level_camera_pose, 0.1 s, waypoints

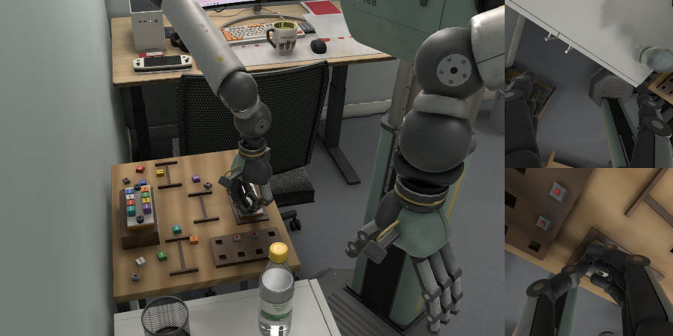R 5 772 882, 0 100 0, -78 0 62, 6, tips 0 -9 142, 23 7 143, 0 15 147, -23 7 143. L 200 534 458, 0 100 0, -65 0 76, 126, tips 0 76 145, 23 -74 147, 0 -74 147, -23 -74 147. Camera 1629, 0 60 80, 100 -1 0
R501693470500600500422500562006t500500500i500500500m500500500r500500500 L550634365500600500435500576126t500500500i500500500m500500500r500500500

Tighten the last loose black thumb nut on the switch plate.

R501693471500600500480500598001t500511495i500498500m500489496r500497500 L550634365500600500434500575126
